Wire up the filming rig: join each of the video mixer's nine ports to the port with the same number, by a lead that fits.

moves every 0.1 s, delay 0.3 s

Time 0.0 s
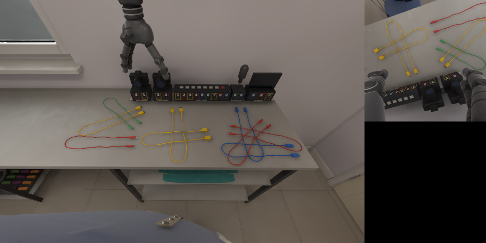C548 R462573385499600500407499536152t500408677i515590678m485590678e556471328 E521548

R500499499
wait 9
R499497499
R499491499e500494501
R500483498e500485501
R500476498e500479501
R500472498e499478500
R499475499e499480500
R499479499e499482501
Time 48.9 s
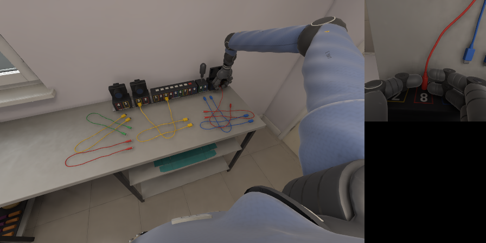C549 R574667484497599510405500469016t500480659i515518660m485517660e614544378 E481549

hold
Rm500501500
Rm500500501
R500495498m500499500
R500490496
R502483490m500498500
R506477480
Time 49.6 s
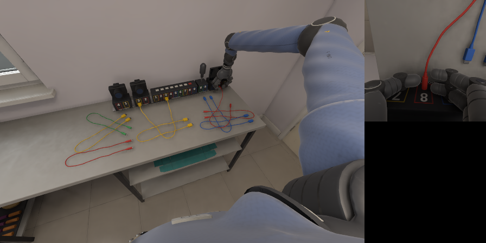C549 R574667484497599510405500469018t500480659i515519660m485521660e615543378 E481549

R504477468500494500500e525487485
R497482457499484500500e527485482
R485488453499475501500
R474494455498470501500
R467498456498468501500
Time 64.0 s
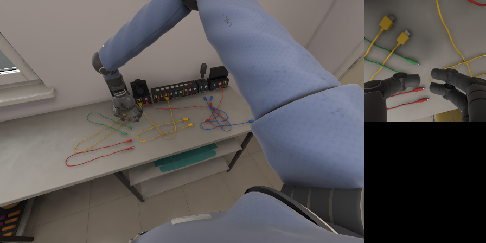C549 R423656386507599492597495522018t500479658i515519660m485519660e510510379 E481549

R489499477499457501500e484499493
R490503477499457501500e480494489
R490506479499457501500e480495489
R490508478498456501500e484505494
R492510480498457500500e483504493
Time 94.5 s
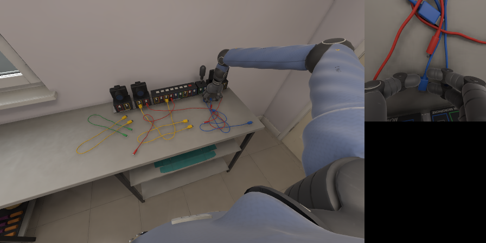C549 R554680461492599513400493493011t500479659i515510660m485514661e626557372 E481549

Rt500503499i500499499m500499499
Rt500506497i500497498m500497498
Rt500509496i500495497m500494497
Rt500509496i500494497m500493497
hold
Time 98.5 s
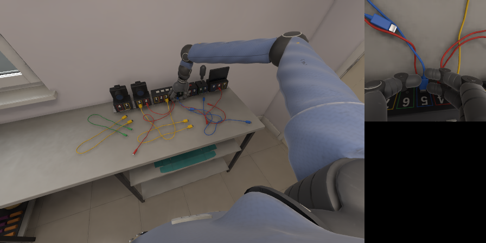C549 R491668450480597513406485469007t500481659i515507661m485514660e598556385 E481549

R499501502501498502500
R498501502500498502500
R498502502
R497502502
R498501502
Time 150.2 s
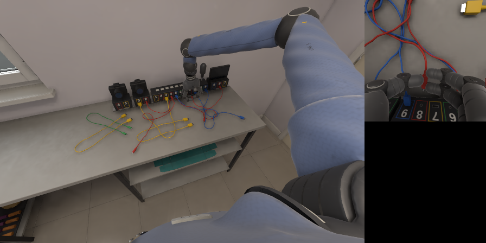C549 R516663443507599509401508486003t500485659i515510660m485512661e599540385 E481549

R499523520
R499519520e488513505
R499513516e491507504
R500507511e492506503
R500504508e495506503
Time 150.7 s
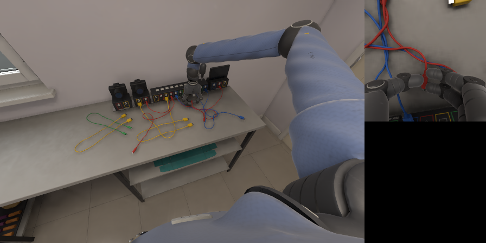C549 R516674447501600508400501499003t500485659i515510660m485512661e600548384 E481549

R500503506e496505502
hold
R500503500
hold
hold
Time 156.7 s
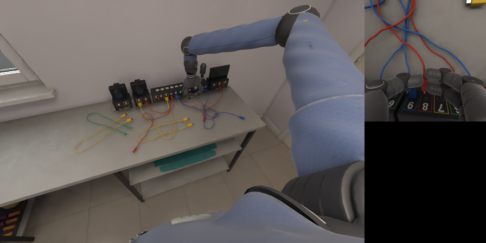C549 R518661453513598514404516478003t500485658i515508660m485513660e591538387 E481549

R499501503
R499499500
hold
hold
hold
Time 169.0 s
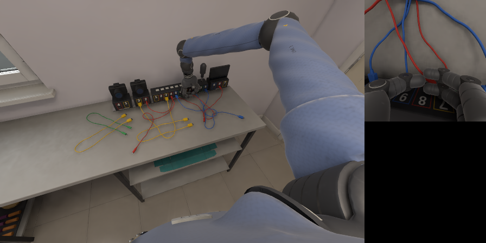C549 R516667462515598515405518475000t500489658i515505660m485507658e584542389 E481549

R505494476497510504500
R505497475496513506500i500496498m500499500
R504500475496514506500t500504498
R504501474497515507500t500503498
R503502475497515507500
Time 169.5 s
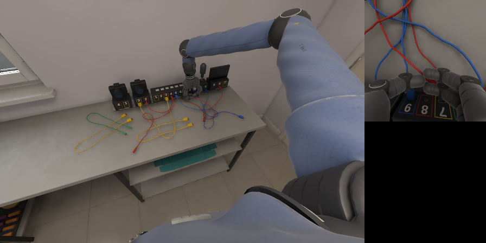C549 R519665450510599510401511489000t500489658i515505660m485507658e593541386 E481549

R504506478498514506500t500504498m500499500
R502510482499511505500t500503498
R501513487499506503500
R501511492e503508499
R499506495e501504500
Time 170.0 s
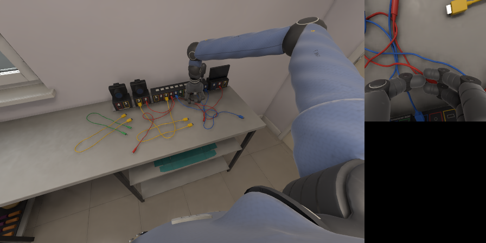C549 R520669440502600506401501511000t500489658i515505660m485506658e605546382 E481549

R499501497e501502500
Re500500500
hold
hold
hold
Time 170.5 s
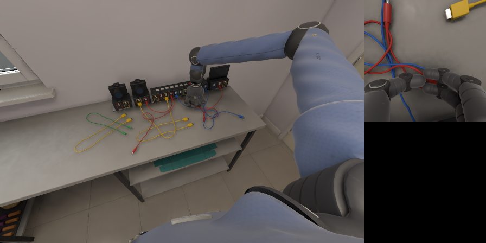C549 R520671438501600505401500513000t500489658i515505660m485506658e607547382 E481549

hold
hold
hold
hold
hold
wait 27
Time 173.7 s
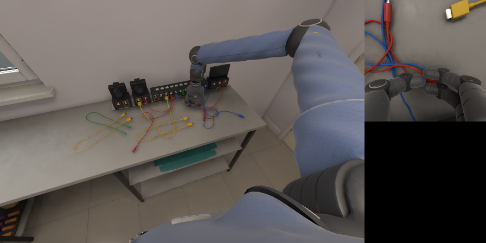C549 R520671438501600505401500513000t500489658i515505660m485506658e606546382 E481549

hold
hold
hold
hold
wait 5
R500500499i500497499m500501501
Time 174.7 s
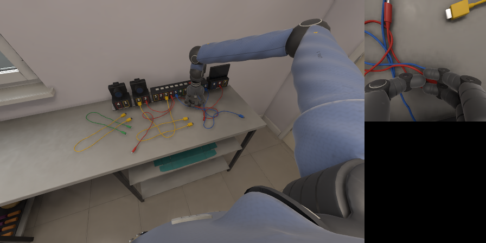C549 R520671438501600505401500513000t500489658i515505660m485506658e606546382 E481549

R500502499t500499499i500502499m500504501
Rt500493500i500510500m500511501
Rt500489501i500515500m500513501
Rt500489501i500514501m500511501
R499497499t500494500
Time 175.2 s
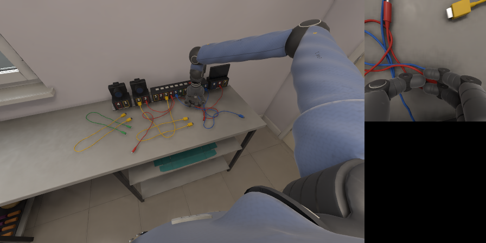C549 R520672438501600505401500513000t500488658i515508660m485510659e606546382 E481549

R499492499500497500500i500503500
R499487499500492500500
R499487498501478500500
R499490498501464500500e503490498
R498492499501458501500t500501500e502488498
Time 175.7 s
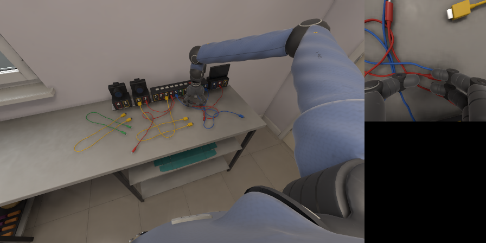C549 R520669438500600505400500507021t500477658i515521660m485520660e607545382 E481549

R496492500500457501500
R495493501500456500500
R494493501501456501500
R494494501501457501500e498491500
R495494501500460501500e495489501
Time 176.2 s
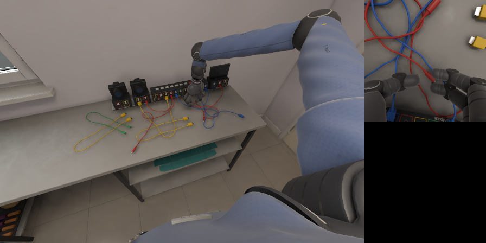C549 R519665438496600505422500438020t500478658i515521660m485520660e608538381 E481549

R496495500500475501500
R499497499500490500500
hold
hold
R500514498498498501500e498509503
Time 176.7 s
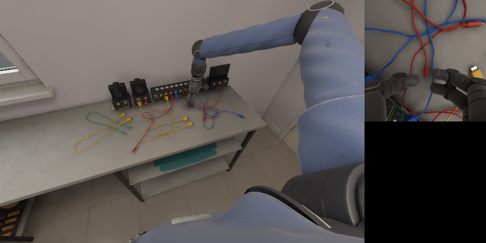C549 R517663439492600503466500406020t500478658i515521660m485520660e607534381 E481549

R501527498496496502500e495517505
R501527499497497502500e495517504
R501519499e497513502
R500507498
hold
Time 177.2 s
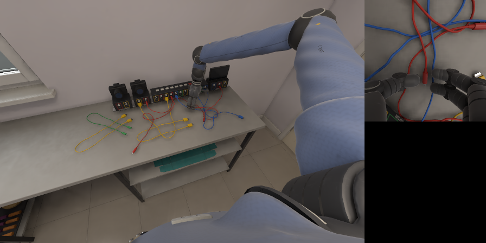C549 R517674439490599498470495405020t500478658i515521660m485520660e605540382 E481549

hold
Ri500501502
Rt500504500i500497502m500496500
R500500499500500500500t500505500m500495500
Ri500500501m500495500
Rt500504500i500502500m500495500
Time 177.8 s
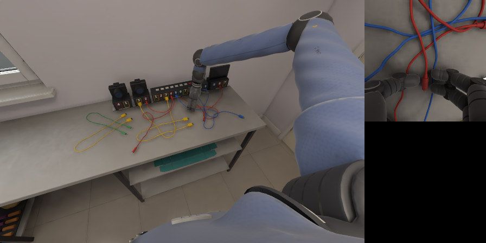C549 R517675439490599498470495405019t500478658i515520659m485520660e605541382 E481549

Rt500503500m500495500
Rt500503500i500501501m500495500
Rt500503500i500502502m500500499
Rt500500499i500500501m500498499
Rt500502498i500498500m500497498
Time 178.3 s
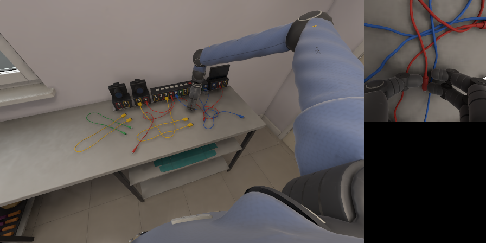C549 R517675439490599498470495405010t500485659i515520658m485514660e605541383 E481549

R500497499
R500494499m500497499
R500491499
R499489498t500502499i500499500m500497499
R499492498t500503499i500499500
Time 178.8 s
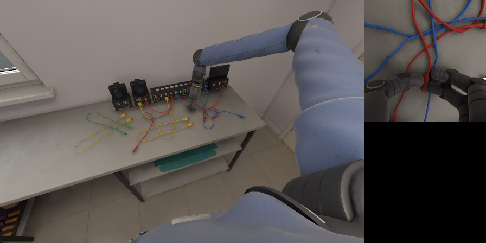C549 R518675439490599498470495405007t500486658i515519659m485512659e605540382 E481549

Rt500503498i500498500m500496498
Rt500504498m500495498
Rt500505498i500498500
R500499500500501500500m500494498
R501501502501502500500t500506497i500497499m500493497
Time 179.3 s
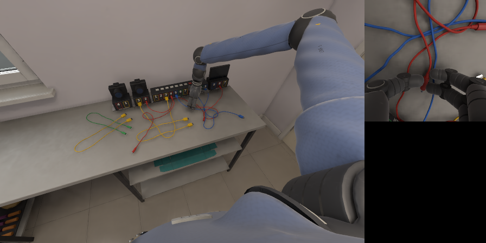C549 R517672439490599498470495405006t500486658i515517658m485512660e606539382 E481549

R501503504502504499500t500506496
R501505503502504499500i500497499m500492497
R500505500501504499500t500507496
R500503499
R499500499501501500500
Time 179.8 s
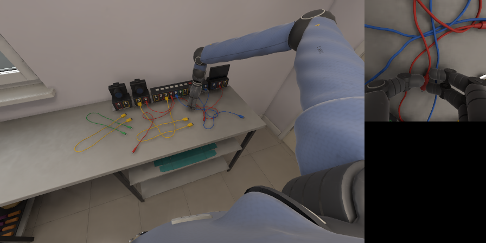C549 R518674440490600500466497406005t500487658i515516659m485512660e605541382 E481549

hold
hold
Ri500497499
Rt500504497i500498499m500496497
Rt500498499i500501501m500502499
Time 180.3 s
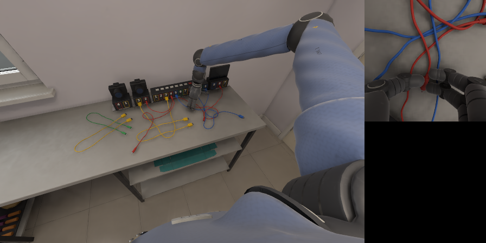C549 R518675441491600501464498407004t500487658i515515659m485512661e606541382 E481549

Rt500494500i500503501m500506499
Rt500494500m500506500
Rt500495501i500503502
hold
Ri500502501
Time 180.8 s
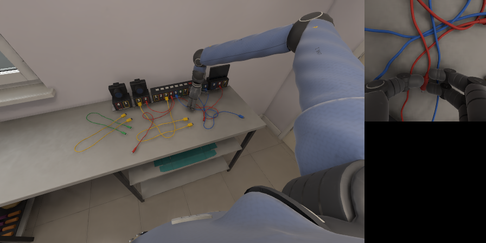C549 R518675441491600501464498407010t500483658i515516659m485515659e605541382 E481549

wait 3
Rt500505500i500496500m500496500
Rt500506500i500495500m500495500
Ri500495500
Rt500504500i500495500m500495500
Rt500503500i500495500m500495500
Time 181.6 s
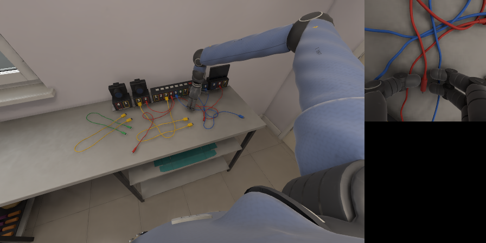C549 R518675441491600501464498407012t500482659i515517660m485516660e605541382 E481549

Rt500498500i500495500m500501500
Ri500494499
Ri500494499m500501499
Ri500494499
Ri500494500
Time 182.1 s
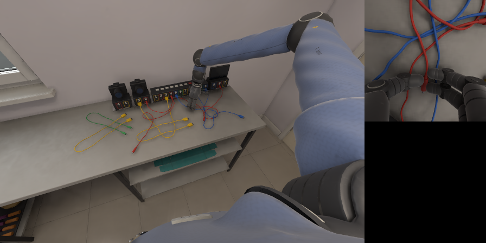C549 R518675441491600501464498407005t500485659i515512661m485513661e605541382 E481549

hold
Rt500504498i500498498m500498499
R500499499t500505498i500498498m500497499
R500496499t500506498
R500493499t500505498i500496498m500496499
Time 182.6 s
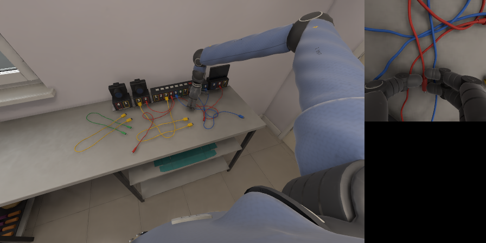C549 R518675441491600501463498407005t500483659i515507661m485514660e605541382 E481549

R499490499m500496498
R499490498t500505498i500495497
R499493498t500506497i500494497m500495498
hold
hold
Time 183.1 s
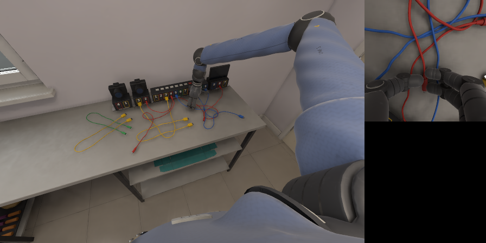C549 R518673441491600501464498407003t500485659i515508661m485513660e606540382 E481549

R499496499t500507496i500493496m500494497
R500492499
R501485500501503500500
R502480502502508500500e503492498
R503477504504521499500
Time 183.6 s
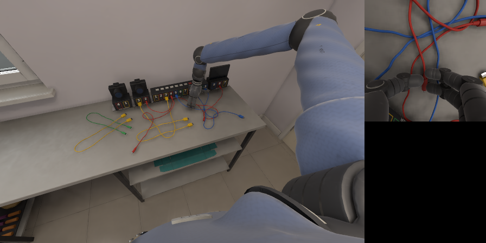C549 R518671441491600501464498407003t500485659i515508661m485513660e607539381 E481549

R503477505507533497500
R502481509508539496500
R499486515507540495500e481499508
R494495519506538494500e465500514
R490503521505533494500e456506517
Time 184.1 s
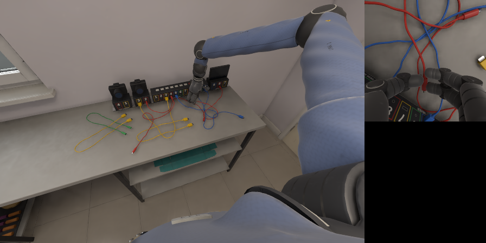C549 R520662443495599511433505426003t500485659i515508661m485513660e609536380 E481549

R490509522504521496500e462509514
R491510522502508498500e472512510
R495508516e483511506
R498506508e489508504
R499501503
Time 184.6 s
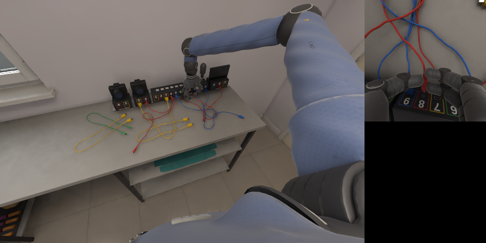C549 R517663455511598518405515473003t500485659i515508661m485513660e592538386 E481549

R499499500
hold
hold
R499499500
R499500502501500499500
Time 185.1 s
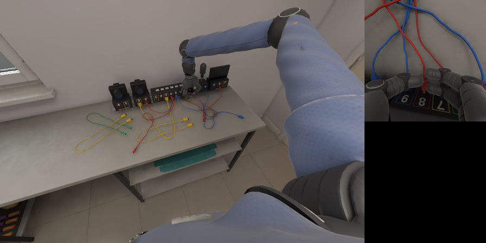C549 R516665459511598518405516473003t500485659i515508661m485513660e590540387 E481549

R499501503501500498500
R499501502
R499500501
R499500501
R499500501
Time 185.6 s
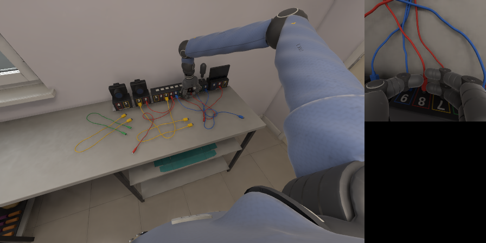C549 R516666460513597519405518473003t500485659i515508661m485513660e588540388 E481549

R499500501
hold
R499499500
hold
hold
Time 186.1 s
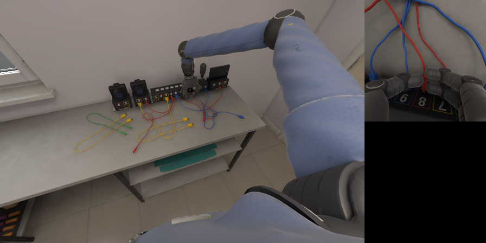C549 R516667461513597519405518473003t500485659i515508661m485513660e587541388 E481549

hold
R499499500
hold
R499499501
hold
hold
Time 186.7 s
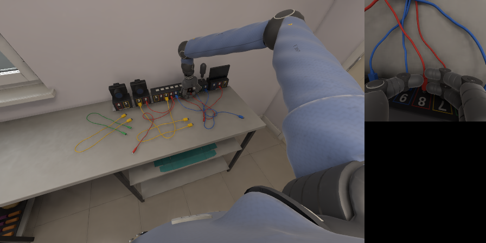C549 R516667462513597519405518473003t500485659i515508661m485513660e587541388 E481549

hold
R499498500t500513492i500488493m500489494
Rt500520487i500483489m500484491
R499497501t500521485i500482488m500482489
Rt500522485i500482488
Ri500482488m500481489
hold
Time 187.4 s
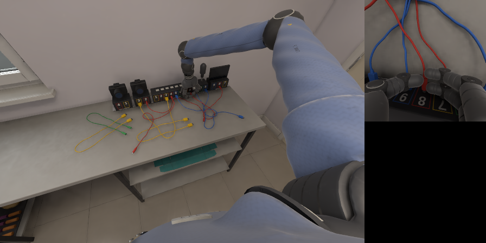C549 R516667462513597519405518473002t500486659i515507661m485513660e586541388 E481549

R498498503t500522484
R497498506
R496498508
R496497509
hold
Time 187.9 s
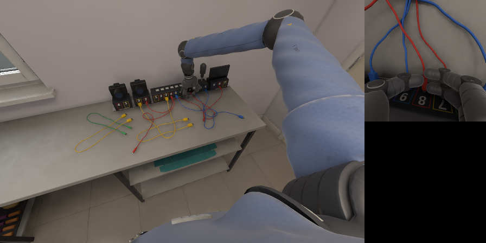C549 R516667463513597519405518473002t500486659i515507660m485513660e586541389 E481549

hold
R499497504
R499497502
R500497501
R500497499
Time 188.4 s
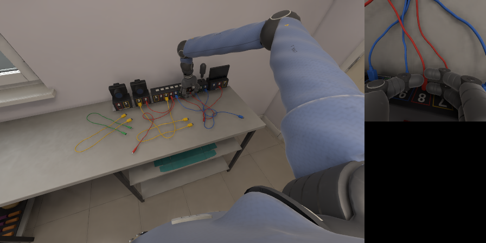C549 R515667464513597519405518473002t500486659i515507660m485513660e584542389 E481549

hold
hold
Rt500522484
Rt500516489i500489492m500487492
Rt500503495i500503497m500499497
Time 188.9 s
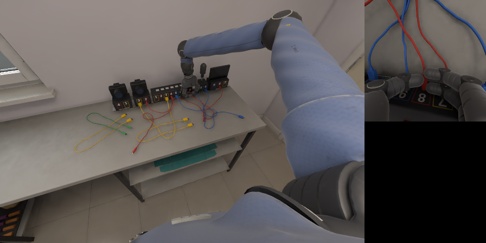C549 R515667463513597519405518473002t500486660i515507660m485513660e585541389 E481549

Rt500493499i500512499m500507499
Rt500492500i500514500m500508500
Rt500490502i500512501m500509501
Rt500496501i500505501m500507501
Rt500499500m500505501
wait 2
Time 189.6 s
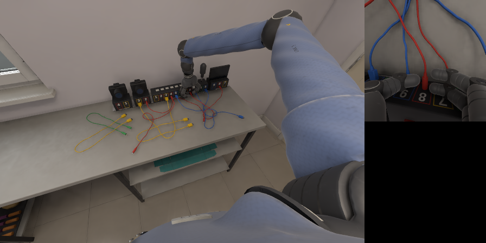C549 R515667463513597519405518473022t500477659i515521660m485521660e585541389 E481549

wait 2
Rm500500501
R500493497m500499500
R501487494
R505479484m500498500
R510476473500503500500m500498500e518487494
R522478466499516501500e526488491
R533485464499530502500e526486490
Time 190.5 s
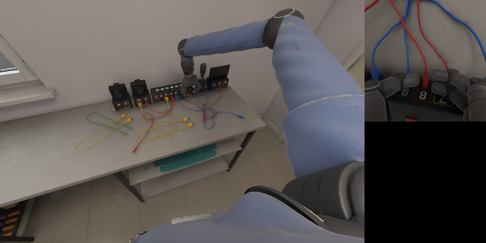C549 R516664462513597519405518473022t500478659i515521660m485522660e589539387 E481549

R543493469499539503500e531492488
R548497473500543503500e532494487
R551499475500544503500e534494485
R550498476501544503500e540501482
R550498475502544503500e540498480
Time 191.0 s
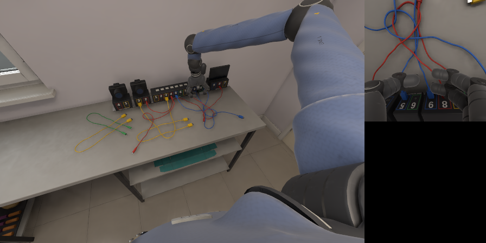C549 R532656446516598512402514517021t500478659i515521660m485521660e605532381 E481549

R550498475502544503500e539496478
R549497476503543502500e541503476
R549499475503543501500e543512474
R550499475503543501500e544513471
R550500475503543501500e543515469
